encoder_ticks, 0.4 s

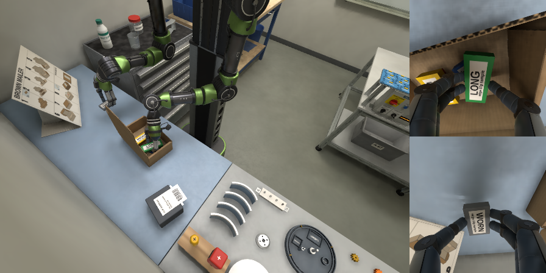R joints -2 -12 119 -41 -93 -91, 435 -283 964, 24 0 -97, -1 100 0, 36, tips 0 -26 145, 12 27 146, -12 26 147. L joints -35 -4 99 -42 -87 -78, 453 51 890, 22 -12 -97, 47 88 0, 37, tips 0 26 145, 12 -29 146, -12 -28 147. Torso joints 750. Base. Camera 731 521 1711, -49 -29 -82, -59 80 7
2027,1915,3397,1586,990,1014,36,0,-26,145,12,27,146,-12,26,147,1644,2000,3174,1574,1055,1157,37,0,26,145,12,-29,146,-12,-28,147,750,0,0,2048

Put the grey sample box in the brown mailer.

2015,1908,3408,1608,991,1017,21,0,-11,141,12,12,142,-12,13,143,1645,2005,3193,1574,1037,1140,49,0,35,145,12,-37,147,-12,-36,147,750,0,0,2048
